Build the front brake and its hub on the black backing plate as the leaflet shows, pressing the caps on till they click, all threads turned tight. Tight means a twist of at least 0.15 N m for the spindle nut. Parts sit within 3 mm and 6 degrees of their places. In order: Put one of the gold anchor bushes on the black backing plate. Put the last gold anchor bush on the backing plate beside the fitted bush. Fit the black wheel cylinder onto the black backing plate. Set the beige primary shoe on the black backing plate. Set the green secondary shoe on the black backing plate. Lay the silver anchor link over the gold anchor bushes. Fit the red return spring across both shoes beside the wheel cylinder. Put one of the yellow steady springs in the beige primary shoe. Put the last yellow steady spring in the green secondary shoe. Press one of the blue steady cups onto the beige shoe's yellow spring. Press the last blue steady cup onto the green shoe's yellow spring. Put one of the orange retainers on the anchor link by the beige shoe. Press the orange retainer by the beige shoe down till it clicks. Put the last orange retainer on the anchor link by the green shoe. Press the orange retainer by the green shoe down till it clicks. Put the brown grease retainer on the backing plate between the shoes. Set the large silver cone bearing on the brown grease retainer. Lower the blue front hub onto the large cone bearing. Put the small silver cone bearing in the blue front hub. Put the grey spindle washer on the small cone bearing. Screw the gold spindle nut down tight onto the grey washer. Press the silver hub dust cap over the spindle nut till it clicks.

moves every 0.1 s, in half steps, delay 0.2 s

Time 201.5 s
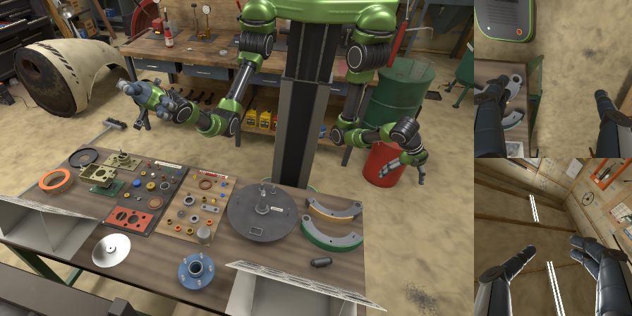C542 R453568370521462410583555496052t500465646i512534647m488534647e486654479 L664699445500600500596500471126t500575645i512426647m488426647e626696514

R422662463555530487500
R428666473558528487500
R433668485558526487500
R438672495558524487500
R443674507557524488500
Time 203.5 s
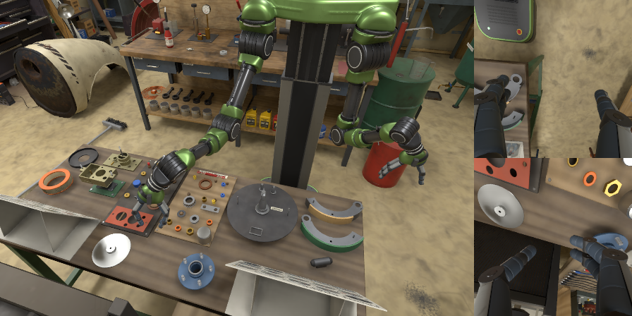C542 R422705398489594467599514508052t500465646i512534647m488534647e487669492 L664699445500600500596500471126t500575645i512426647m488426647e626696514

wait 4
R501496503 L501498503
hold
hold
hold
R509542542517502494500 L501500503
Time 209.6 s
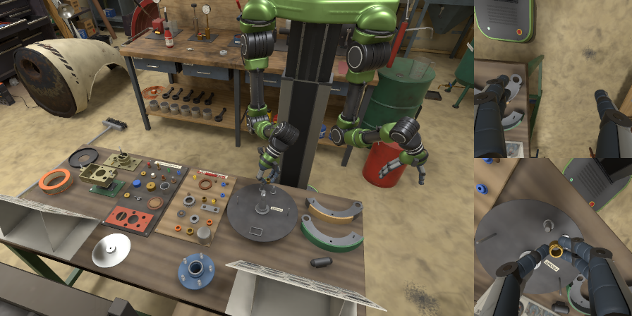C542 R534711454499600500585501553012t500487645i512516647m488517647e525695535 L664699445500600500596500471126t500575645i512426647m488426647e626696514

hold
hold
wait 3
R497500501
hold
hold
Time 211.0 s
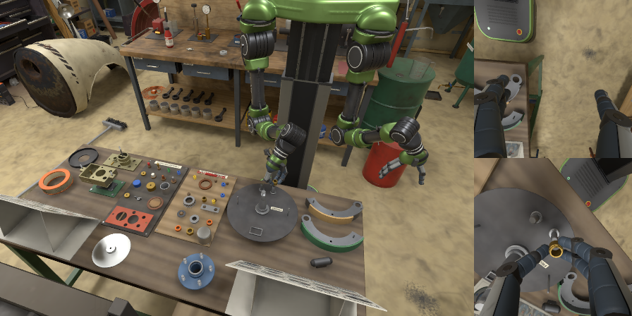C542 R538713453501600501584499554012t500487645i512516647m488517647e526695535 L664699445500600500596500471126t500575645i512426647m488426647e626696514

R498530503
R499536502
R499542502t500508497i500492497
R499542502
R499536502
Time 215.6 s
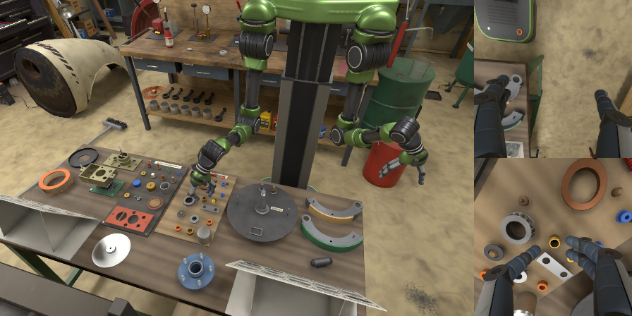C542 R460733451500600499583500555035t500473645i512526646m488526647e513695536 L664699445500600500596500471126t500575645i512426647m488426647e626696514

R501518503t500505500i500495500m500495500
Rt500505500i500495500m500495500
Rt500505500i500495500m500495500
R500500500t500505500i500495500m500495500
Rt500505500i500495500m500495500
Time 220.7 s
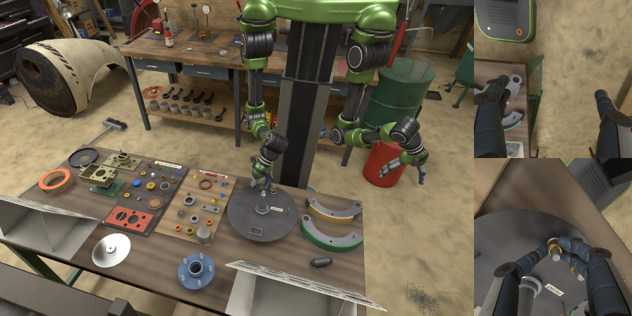C542 R525726457504600501584496555012t500486645i512515646m488514646e521696546 L664699445500600500596500471126t500575645i512426647m488426647e626696514

R499496502t500498500i500502500m500501500 L433478451498524499500t500489500i500511500m500511500
R499488502t500497500i500503500m500503500 L405500428500536500500t500489500i500511500m500511500
R499468502t500497500i500504500m500504500 L384520412500544500500t500489500i500511500m500511500
R495446504t500495500i500505500m500506500 L375532407500546500500t500489500i500511500m500511500
R481420517500506500500t500495500 L374538406499546502500t500489500i500511500m500511500
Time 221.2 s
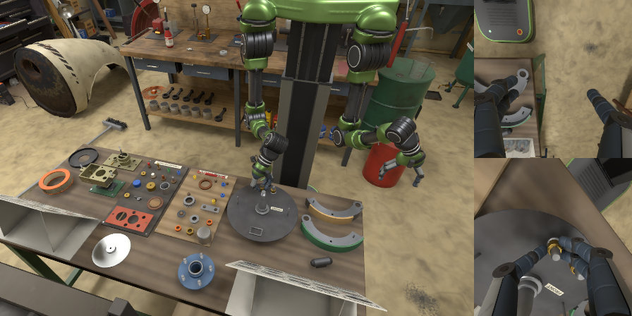C542 R525725457504600501584496555017t500483645i512518647m488516646e521696545 L653697436501600500590500457100t500559646i512442647m488442647e627696508

R459408532500514500500i500502500 L374542406499546502500t500489500i500511500m500511500
R427422556499524502500 L374542406499546502500t500489500i500511500m500511500
R403448574499532502500 L374542406499546502500t500489500i500511500m500511500
R387472588501538503500 L372542405499546502500t500490498i500508499m500508499
R379480593501540503500 L372542405499546502500t500498500i500502500m500502500
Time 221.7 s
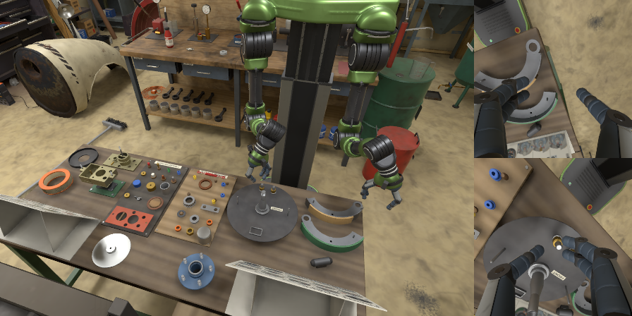C542 R520711461504600500587496549027t500477645i512522647m488521647e521696544 L630704418501600501574500432070t500544646i512457647m488457647e624695501

R378482594501540503500 L374542406499548502500t500491498i500508499m500508499
R379482593501540503500 L375542404496548503500t500500501i500501500m500501500
R379484593501540503500 L376544405496546503500
R379484593501542503500 L376544405498546503500
R379484593503540504500 L382544411499544502500t500502500
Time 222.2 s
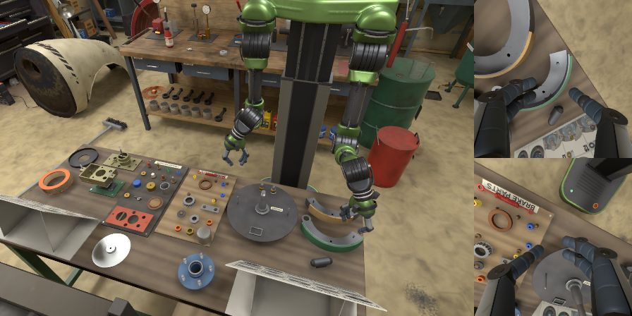C542 R492705481503600499598497520027t500477645i512522647m488522647e522696556 L601714395501600500544500410050t500534645i512467646m488467646e615691486

R379482593503540504500 L395544418499540502500
R379482593503540504500 L419540436497530501500
R380482591503540504500 L443534454497522501500
R388484586503538504500 L468522475
R399486578503534504500 L487510490499506502500
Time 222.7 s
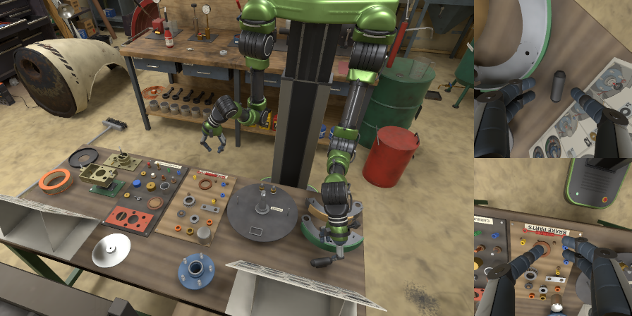C542 R467702500502600499600498491027t500477645i512522647m488522647e524696555 L579723378501600500517500402054t500536646i512465646m488465646e607684473

R418488564501528503500
R440490546501520503500 L502500501
R465494526501512503500
hold
hold
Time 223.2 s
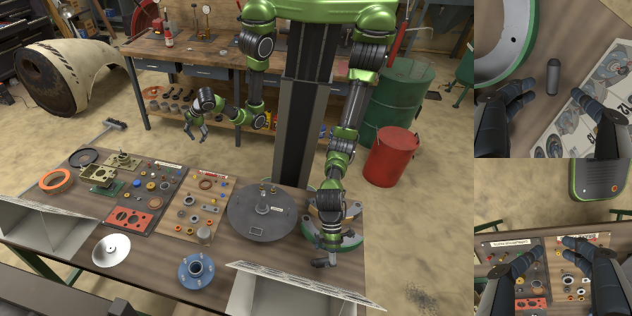C542 R449699513501600499595499470027t500477645i512522647m488522647e519697549 L576725376500600500513500401054t500537646i512465646m488465646e607683472

hold
hold
R501498503
L501502503t500496500i500504500m500504500
L503516504500498500500t500495500i500505500m500505500
L505534503t500495500
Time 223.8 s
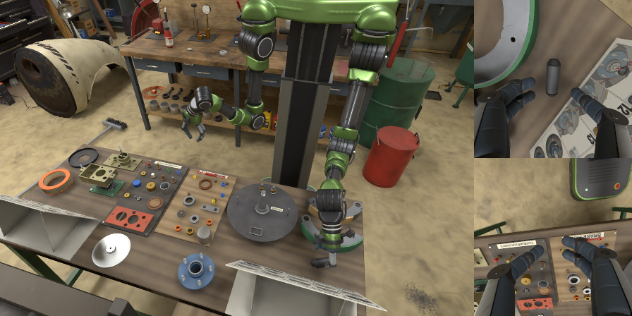C542 R448699514500600500595500469027t500477645i512522647m488522647e519697549 L576725376500600500513500401054t500536646i512465646m488465646e607683472

L505550503499496502500t500495500i500505500m500505500
L503556502t500495500i500505500m500505500
L502550501t500495500i500505500m500505500
L502536501t500495500i500505500m500505500
L502520501500500500500t500495500i500505500m500505500
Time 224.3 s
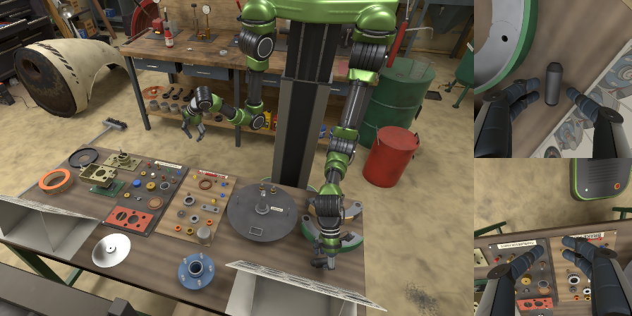C542 R447699514500600500595500469027t500477645i512522647m488522647e519697549 L577735376500600500515500401037t500528646i512473646m488473646e607684473

Lt500495500i500505500m500505500
Lt500495500i500505500m500505500
Lt500495500i500505500m500505500
Lt500499500i500505500m500505500
Lt500495498i500503499m500503499
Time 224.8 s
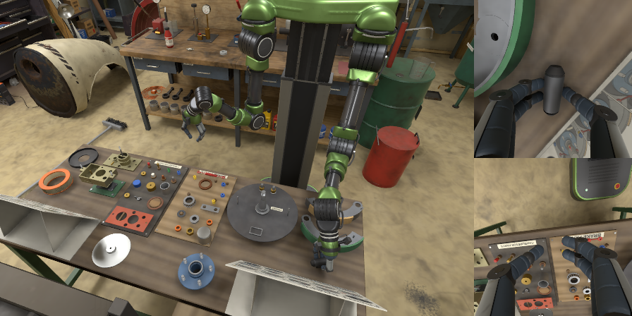C542 R447699514500600500595500469027t500477645i512522647m488522647e519697549 L577737376500600500515500401024t500521646i512480647m488480647e607684473

Lt500487495i500509497m500509497
Lt500479491i500514495m500514495
Lt500479491i500515494m500515494
L501498503t500479491i500516494m500516494
Lt500480492m500517494
L501494503
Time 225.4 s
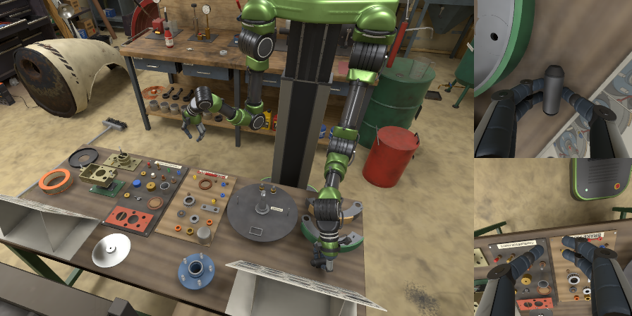C542 R447699514500600500595500469027t500477645i512522647m488522647e519697549 L577738376500600500515500401021t500519644i512481646m488481646e607684473

L500474504
L497450510500502500500
L482424531500506500500
L467414559500512500500
L445418586500518500500
L425432600500522500500
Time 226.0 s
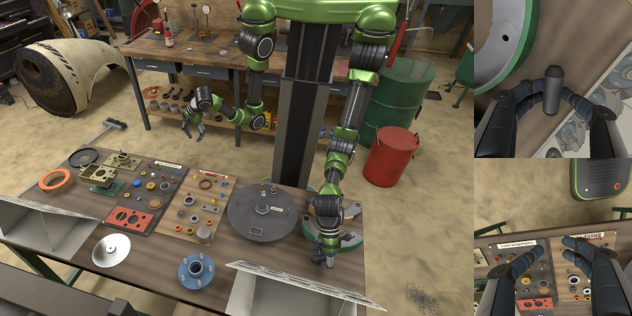C542 R448699514500600500595500469027t500477645i512522647m488522647e519697549 L575730379500600500514500401021t500519644i512481646m488481646e607685476

L407450601500526500500
L390466594500528500500
L376478577500528500500
L366484563502528501500
L358488544502528501500
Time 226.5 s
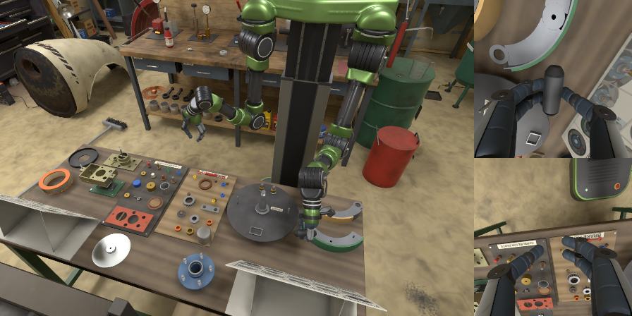C542 R447699514500600500595500469027t500477645i512522647m488522647e519697549 L560718396500600499499499400021t500519644i512481646m488481646e604688484

L357488530502526501500
L364492513500524500500
L379496503500520500500
L405500497499516502500
L433504497499512502500
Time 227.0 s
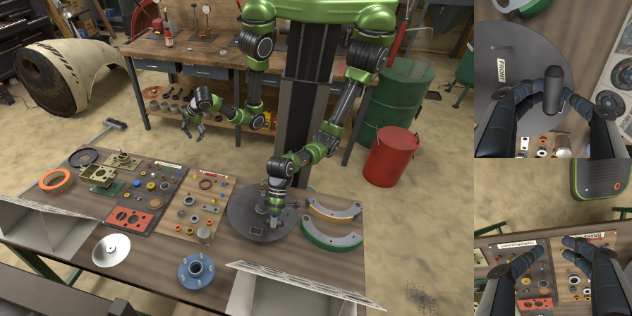C542 R447699514500600500595500469027t500477645i512522647m488522647e519697549 L530716405500600500479500402021t500519644i512481646m488481646e592683482

L463502497
L485500498t500481492i500517493m500517493
hold
hold
hold
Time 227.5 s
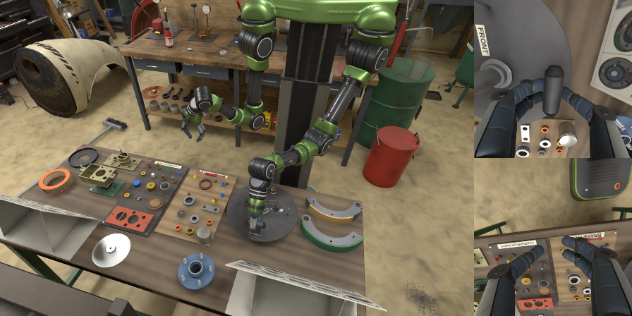C542 R447699514500600500595500469027t500477645i512522647m488522647e519697549 L516717404500600500471500404021t500519644i512481646m488481646e584678479

hold
hold
L504496500
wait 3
L504506497515500502500
L506518494526500503500
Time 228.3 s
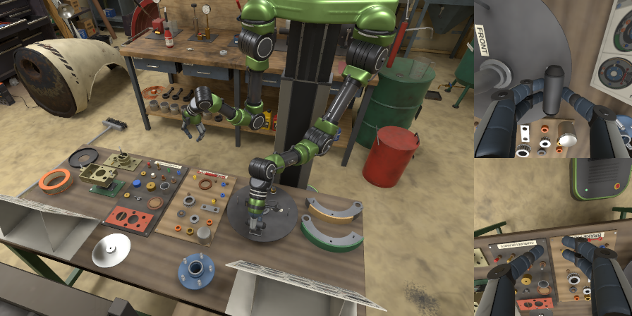C542 R447699514500600500595500469027t500477645i512522647m488522647e519697549 L516717404500600499471499404021t500519644i512481646m488481646e584678479

L507528492528500504500
L505534496520500505500
L505526498
hold
L506502497
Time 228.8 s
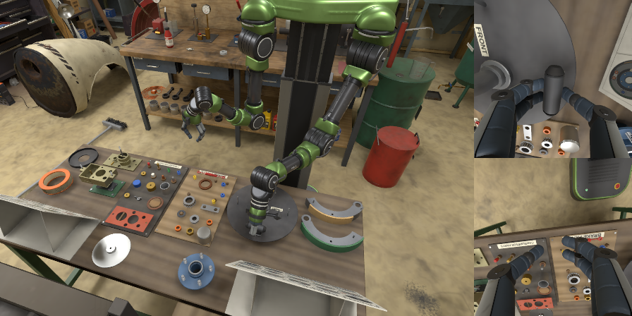C542 R447699514500600500595500469027t500477645i512522647m488522647e519697549 L516723403498599514471513405021t500519644i512481646m488481646e583675474

L506500494
L507502492
L505504496
L502504501497500498500t500482493i500518493
L500504504490500497500
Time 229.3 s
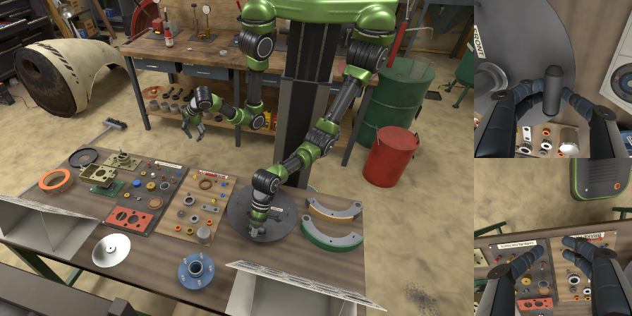C542 R447699514500600500595500469027t500477645i512522647m488522647e519696549 L517724402497599515471513405021t500519644i512481646m488481646e583674473

L499504511479500493500
L498504512470500492500
L498504512474500493500
hold
hold
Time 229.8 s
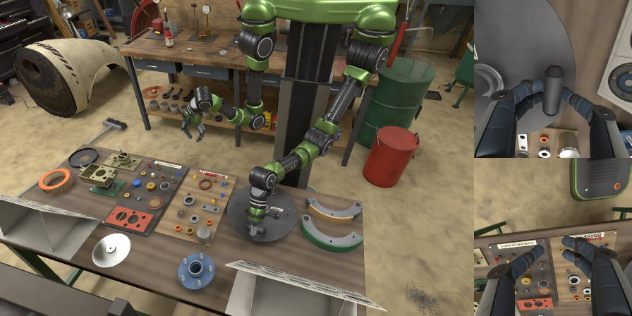C542 R447699514500600500595500469027t500477645i512522647m488522647e519697549 L517725404502600501471502404021t500519644i512481646m488481646e584678478

hold
hold
Lt500490497i500509497m500508497
L503500504t500499500i500500501m500500501
L503496504t500501500i500498500m500498500
L503488502t500502500i500497500m500497500
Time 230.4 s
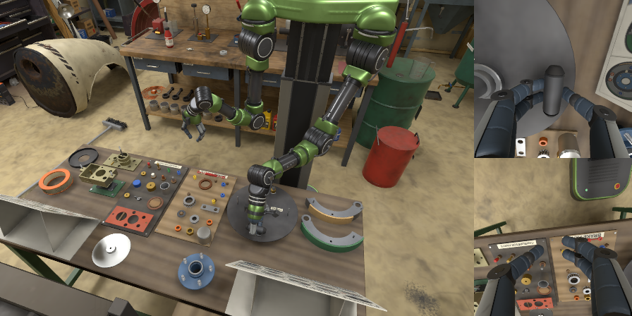C542 R447699514500600500595500469027t500477645i512522647m488522647e519697549 L517725404503600499471500404021t500519645i512481646m488482646e584678479

L505464503t500503500i500496500m500496500
L513438505t500508500i500492500m500492500
L546418517502500501500t500517500i500485500m500485500
L585416529504500500500t500523500i500478500m500478500
L621436542509500500500t500522500i500478500m500478500
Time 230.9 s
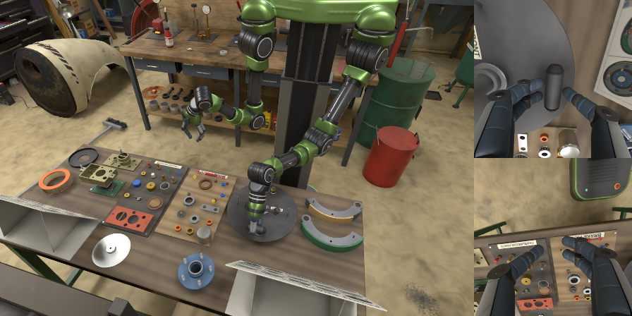C542 R447699514500600500595500469027t500477645i512522647m488522647e519697549 L517719404503600499471500404036t500527645i512474646m488474646e585679479

L642464550510498499500
L652492556512500500500
L654508557510500499500t500502500
L646522554510500499500
L631530548510498499500
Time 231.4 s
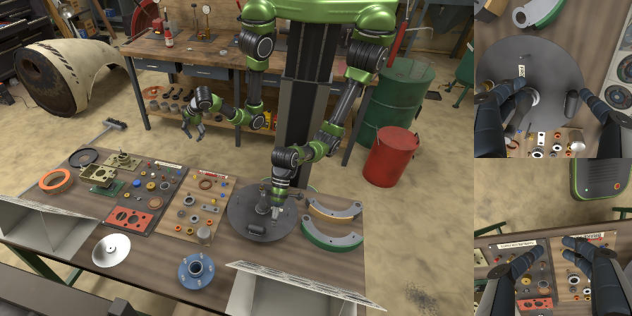C542 R447699514500600500595500469027t500477645i512522647m488522647e519697549 L540710412502600504472504404083t500551645i512451647m488451646e597687486

L599538537
L565538523505500498500
L533528511
hold
hold
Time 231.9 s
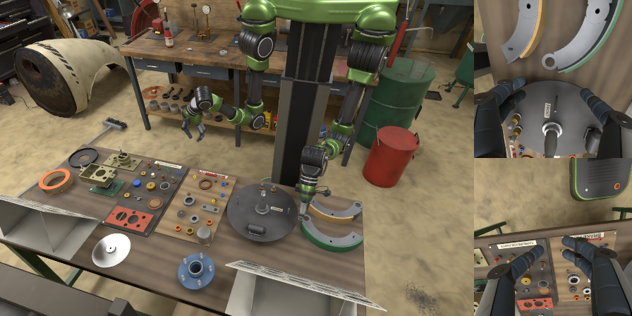C542 R448699514500600500595500469027t500477645i512522647m488522647e519697549 L565716422502599510472510405084t500552646i512450647m488450646e613694499

hold
hold
B498504500
B493514500
B485528500
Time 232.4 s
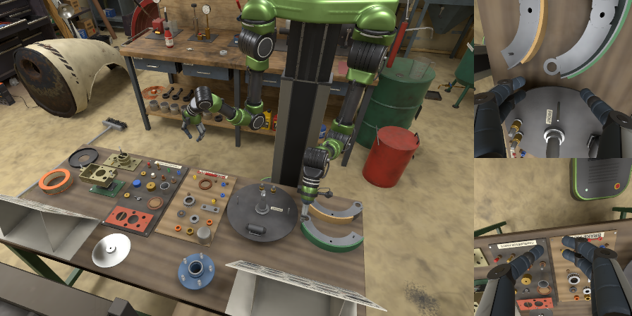C542 R447699514500600500595500469027t500477645i512522647m488522647e519697549 L566718422503599510472511405084t500552646i512450647m488450646e613694499

B479541500
B475549500
B475550500
B477544500
B483533500
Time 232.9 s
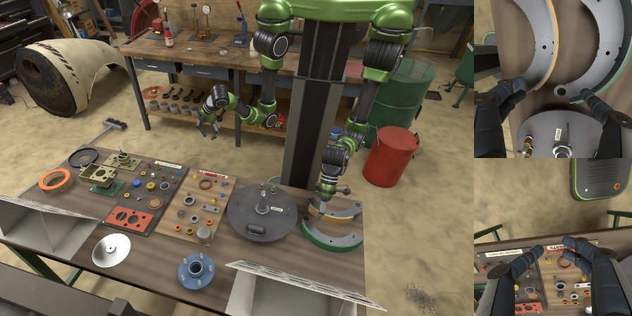C542 R468699518500600500595500469027t500477645i512522647m488522647e536697552 L586717426503599510472510405084t500552646i512450647m488450646e631694502

B491518499
L490500501
hold
hold
hold
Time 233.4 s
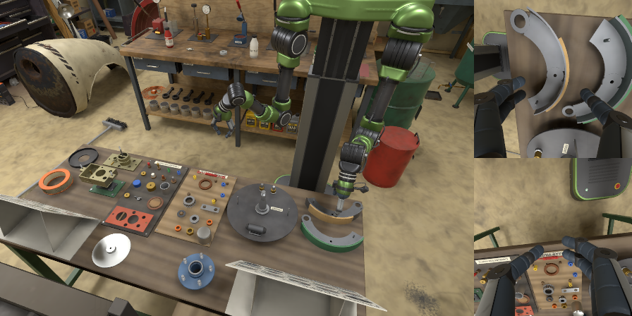C542 R481699520500600500595500468027t500477645i512522647m488522647e552697555 L599718428503599510472510405084t500552646i512450647m488450646e647694504

hold
hold
hold
hold
hold
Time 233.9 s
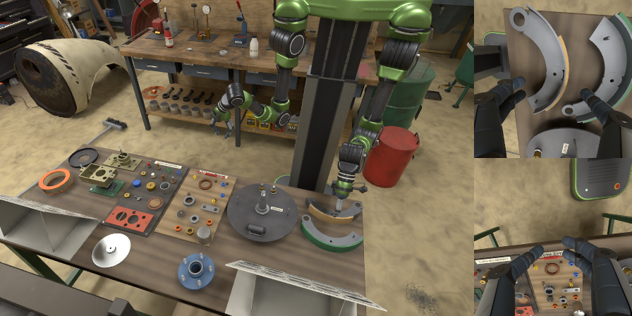C542 R481699520500600500595500468027t500477645i512522647m488522647e552697555 L599718428503599510472510405084t500552646i512450647m488450646e647694505

hold
hold
hold
L507518499
L511532497
